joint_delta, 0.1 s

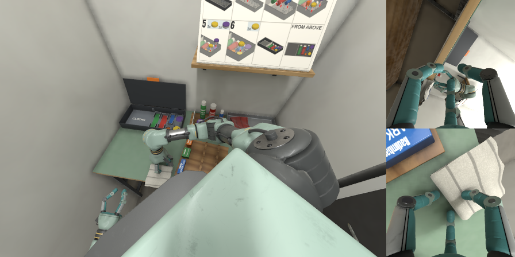R joints 40 28 -68 94 85 -103 22, 420 -121 816, -6 8 -100, 37 93 5, 49, tips 0 -33 146, 28 16 146, -28 16 146. L joints -1 19 -22 64 -48 55 -91, 439 111 812, 66 -75 0, 66 58 49, 33, tips 0 25 147, 21 -12 147, -22 -12 147. Torso joints 511. Base. Head -42 52. Camera 81 -50 1538, 46 -41 -79, -67 -74 0

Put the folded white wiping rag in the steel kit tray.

R500499500498504501499452t500522491i474485488m526485487 L500500500500500500500501t500500500i500500500m500500500 B500500500
